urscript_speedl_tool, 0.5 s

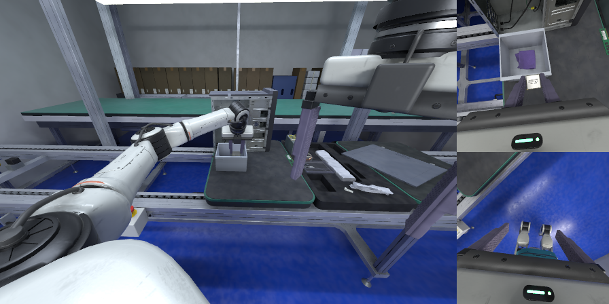R 166 154 164, 0 100 0, 68 0 -73, 128. L 40 358 674, 1 87 50, 100 -1 -2, 39. Camera 502, 0 48 88, 100 0 0

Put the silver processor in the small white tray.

speedl(in_tool([0.000, 0.000, 0.000, 0.00, 0.00, 0.00]), a=5) # right
rq_move(0) # right
speedl(in_tool([0.106, -0.039, 0.070, -0.01, -0.01, 0.02]), a=5) # left
rq_move(190) # left
